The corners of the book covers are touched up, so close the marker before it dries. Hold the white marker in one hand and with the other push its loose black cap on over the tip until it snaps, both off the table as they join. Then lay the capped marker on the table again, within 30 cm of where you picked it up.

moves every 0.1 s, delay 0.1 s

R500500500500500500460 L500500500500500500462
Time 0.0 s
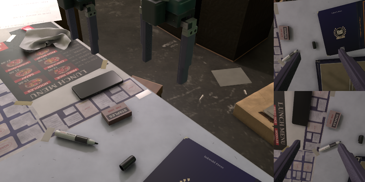C541 R467593402500600500565500424080e483524455 L511579357500600500565500424080e557522326

R499499498500502499460 L499500500
R498498495500506498460 L496500499499500501500
R496496490501511496500 L493501499497499503500
R494494486501515495467 L491502498496498504500
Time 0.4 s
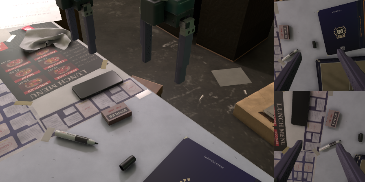C541 R466592401502600500561499421067e483524454 L510579357499600499565500424071e557522326

R493493483501517494500 L490502498496498505500
R493493482502518494500 L489501498496498505500
R493493482502519493500 L489501498495499505500
R493493482501519494500 L488501498495499504500
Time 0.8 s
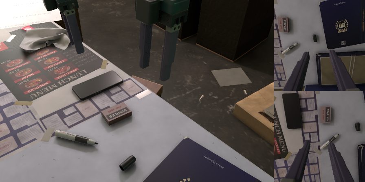C541 R463590394512599501538496407038e481525443 L506580356492599492568500426042e556523328

R493493482501519494500 L488502498495498504500
R493493482501518494500 L489502498496498505500
R492492481501519494500 L489501497496498505500
R493492481501519494500 L489501498496498505500
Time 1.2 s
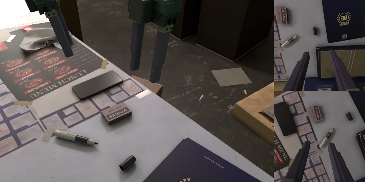C541 R461587387519598498516495401038e479525436 L502581355487598487569500428042e554523330

R493493482502518493500 L488501498495499505500
R493493482501518493500 L489502498495499505500
R492493481501519494500 L489501498496498504500
R492493481501519494500 L489501498496498504500
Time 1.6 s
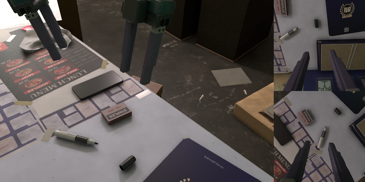C541 R458584380528596494489497401038e477522427 L497581355481596480571500429042e553523332

R493493484501516495500 L491501498496499504500
R495495488501511496500 L493501499497499503500
R498497493501507498500
R499499497 L498500499499500501500
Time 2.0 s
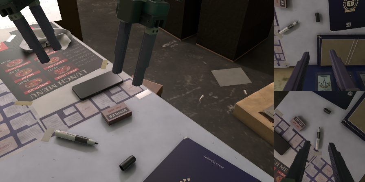C541 R455582374533594489469500405038e475518419 L494582354477594476572500431042e551523334

hold
hold
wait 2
R500503500e500503501 L500503500e499502499
R500508500e500508501 L500508500e499507499
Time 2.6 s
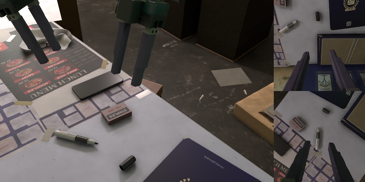C541 R455582374533594489468500405038e475518419 L494582354476594475572500431042e551523334

R500514500e500514500 L500514500e500513499
R500519500e500519500 L500519500e500519500
R500523500e500522500 L500524500e500523500
R500528500e500523499 L500528500e501525501
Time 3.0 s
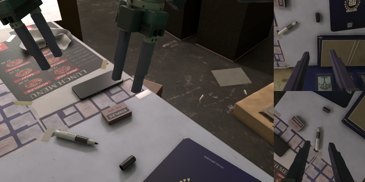C541 R455587374533594489468500405038e475523419 L494587354476594475572500431042e551528334

R499527500e500523499 L500527500e501524501
R500526500e501523499 L500526501e501524501
R500522500e500523500 L500522501e500522500
R500522500e500523500 L500522500e500522500
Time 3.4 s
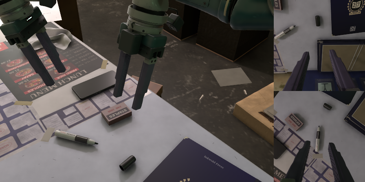C541 R455597374533594489469500405038e475532418 L494597354476594475572500431042e551537334

R500523500e500523500 L500522500e500523499
R500524500e500523500 L500523500e501523500
R500522500e500522500 L500522500e500523500
R500522500e500523500 L500523500e500523500
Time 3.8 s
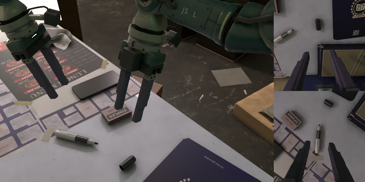C541 R455607374533594489468500405038e475541418 L494606354476594475572500431042e551546334

R500523500e500523500 L500523500e500523500
R500522500e500523500 L500522500e500522499
R500522500e500523500 L500522500e500523500
R500522500e500523500 L500522500e500523500
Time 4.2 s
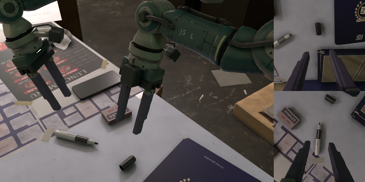C541 R455616374533594489468500405038e475550418 L494615354476594475572500431042e551556334

R500522500e500522500 L500522500e500523500
R500523499e500522500 L500523500e500522500
R500523500e500522500 L500523500e500522499
R500522500e500522500 L500522500e500522500
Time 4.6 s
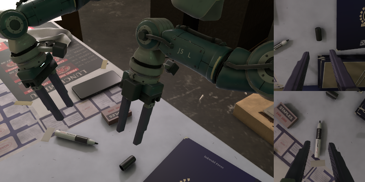C541 R455624374533594489469500405038e475559418 L494624354476594475572500431042e551565334

R500522500e500522500 L500522500e500522500
R500521500e500522501 L500521500e500522500
R500518500e500522502 L500518500e500521499
R500512500e499519502 L500512500e499517498
